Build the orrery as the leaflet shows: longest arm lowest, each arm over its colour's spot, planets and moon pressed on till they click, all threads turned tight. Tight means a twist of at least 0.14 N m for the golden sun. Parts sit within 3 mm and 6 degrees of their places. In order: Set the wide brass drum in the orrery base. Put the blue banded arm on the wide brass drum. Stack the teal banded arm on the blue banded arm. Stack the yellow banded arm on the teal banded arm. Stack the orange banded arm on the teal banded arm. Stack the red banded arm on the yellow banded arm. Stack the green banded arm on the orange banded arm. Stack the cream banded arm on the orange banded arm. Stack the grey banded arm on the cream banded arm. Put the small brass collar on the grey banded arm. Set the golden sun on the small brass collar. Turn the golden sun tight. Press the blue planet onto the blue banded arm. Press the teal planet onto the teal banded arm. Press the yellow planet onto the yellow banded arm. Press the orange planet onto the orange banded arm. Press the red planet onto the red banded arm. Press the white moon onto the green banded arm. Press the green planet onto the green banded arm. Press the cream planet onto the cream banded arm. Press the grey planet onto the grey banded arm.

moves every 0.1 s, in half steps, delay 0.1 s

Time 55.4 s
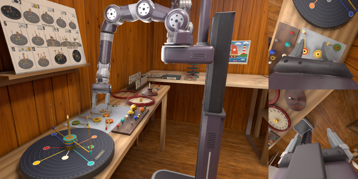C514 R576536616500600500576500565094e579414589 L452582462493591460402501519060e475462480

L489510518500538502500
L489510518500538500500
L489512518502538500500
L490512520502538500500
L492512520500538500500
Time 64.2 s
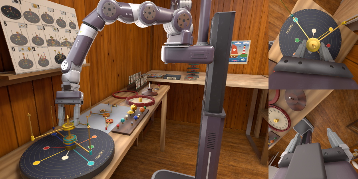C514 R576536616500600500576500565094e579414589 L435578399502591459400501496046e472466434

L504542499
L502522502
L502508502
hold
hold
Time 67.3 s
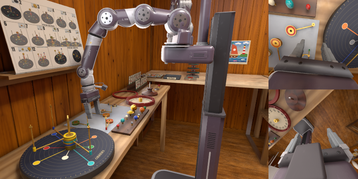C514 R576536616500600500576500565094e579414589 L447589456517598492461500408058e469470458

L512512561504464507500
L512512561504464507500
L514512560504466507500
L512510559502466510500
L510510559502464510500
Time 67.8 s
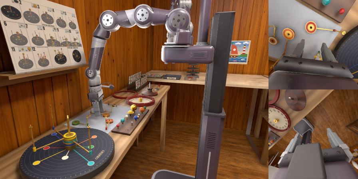C514 R576536616500600500576500565094e579414589 L451593472511599499493500400058e470471468

L512510559502464508500
L512510559502464508500
L512510559502464508500
L511510557499466506500
L510510551499470506500
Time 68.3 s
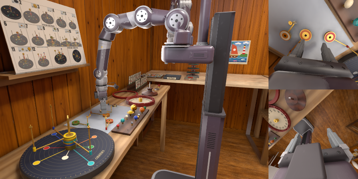C514 R576536616500600500576500565094e579414589 L453596489503600501527500404058e473472480

L511508543499474506500
L507504523501484504500
hold
hold
hold
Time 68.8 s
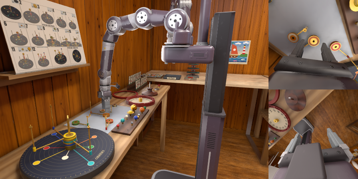C514 R576536616500600500576500565094e579414589 L455598496500600500542500409058e475474487

L502498498
hold
L502498498
hold
L499500496
hold
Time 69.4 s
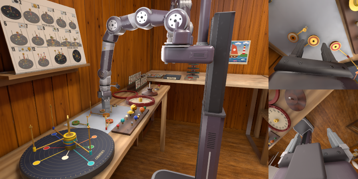C514 R576536616500600500576500565094e579414589 L455598496500600500542500409058e475474487

hold
L502498498
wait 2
L502512500
L504528499
L504534497500502500500
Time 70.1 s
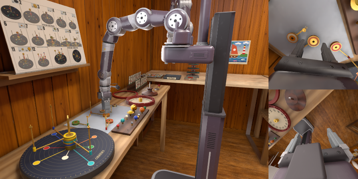C514 R576536616500600500576500565094e579414589 L455600496500600500542500409058e475475487

L502530498
L502520498
L502508498
hold
hold
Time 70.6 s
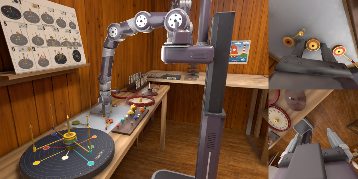C514 R576536616500600500576500565094e579414589 L455606496500600500541500409058e476482487

L500500498500500500460
L500500498500500500460
L502498498500500500460
L502498498500500500490
L502492498500500500490
L502478498500500500490
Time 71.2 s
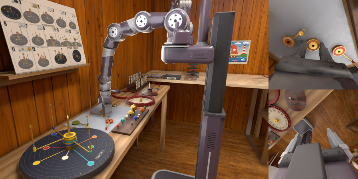C514 R576536616500600500576500565094e579414589 L455606496500600500541500409044e476482487

L498468488500506500500
L496468468500516500500
L492468451500526500500
L488468439500534500500
L487468433500536500500
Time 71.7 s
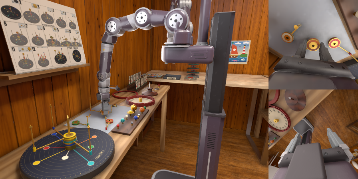C514 R576536616500600500576500565094e579414589 L454599490500600500530500405044e474475483

L487468433500536500500
L488466433498536500500
L487466433498536500500
L487466433498536500500
L487466433500536500500
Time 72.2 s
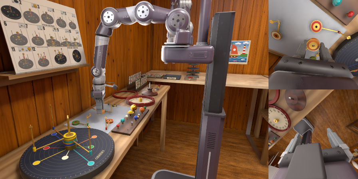C514 R576536616500600500576500565094e579414589 L450590473500600501496501400044e471466469

L488468433500538500500
L487468433498538500500
L487466433498536500500
L487466435498536500500
L489468435498536500500
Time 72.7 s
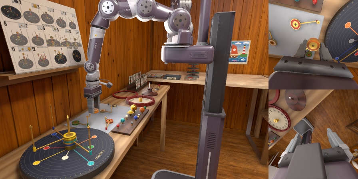C514 R576536616500600500576500565094e579414589 L446582455500600501462501407044e471459455

L489466435500536500500
L489466435500536500500
L487466433498536500500
L487468433498536500500
L487468435498538500500
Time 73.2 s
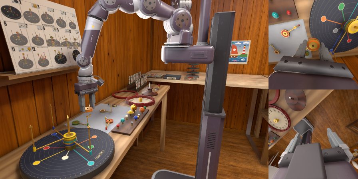C514 R576536616500600500576500565094e579414589 L443573437500600500433501426044e473453442

L487466435500538500500
L487466435500536500500
L487466435498536500500
L489466435498536500500
L489466435500536500500
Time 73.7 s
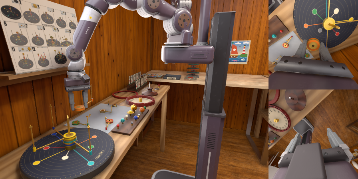C514 R576536616500600500576500565094e579414589 L439565419501600500411501454044e476450432

L487466435500536500500
L490472441498534500500
L491482447498532500500
L494496460500528500500
L496514478500520502500
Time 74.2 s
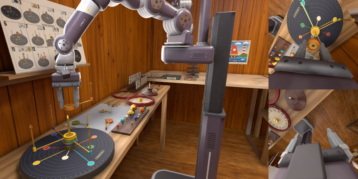C514 R576536616500600500576500565094e579414589 L435558403501600500401501485044e479451423

L500520492498512502500
hold
hold
L502496502500500500500
L502496500
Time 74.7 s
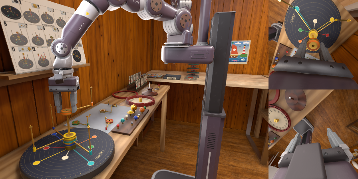C514 R576536616500600500576500565094e579414589 L434561400500600500400500496044e479454422

L502496500
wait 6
L502496502
hold
L504496501
hold
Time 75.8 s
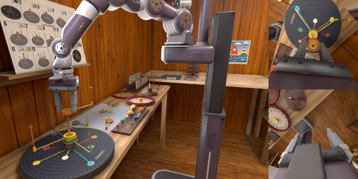C514 R576536616500600500576500565094e579414589 L434561400500600500400500496044e479455422

hold
L502504500
L504514497500502500500
L504518497
L504518499
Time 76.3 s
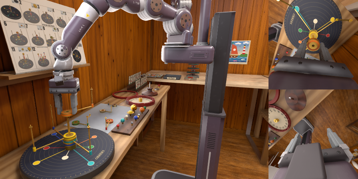C514 R576536616500600500576500565094e579414589 L435563400500600500400500497044e479456421

L502518500
L502524502
L502542502
L504560501
L504562501
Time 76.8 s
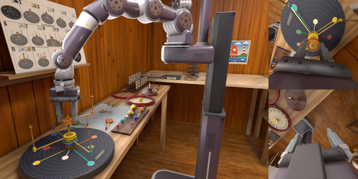C514 R576536616500600500576500565094e579414589 L434573400500600500400500497044e477463421

L504556501
L504538501
L504522501
L504508501
hold
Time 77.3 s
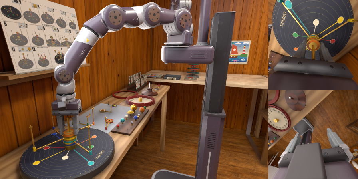C514 R576536616500600500576500565094e579414589 L435584400500600500400500497044e477475421

hold
L504500501500500500512
hold
hold
hold
L500488500
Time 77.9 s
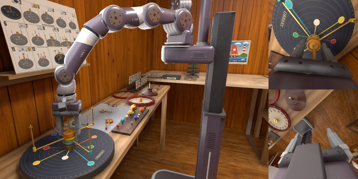C514 R576536616500600500576500565094e579414589 L435584400500600500400500497056e477475421

L500470502
L502460510500496500500
L507462523502494500500
L509476543502490500500
L509492565500484500500
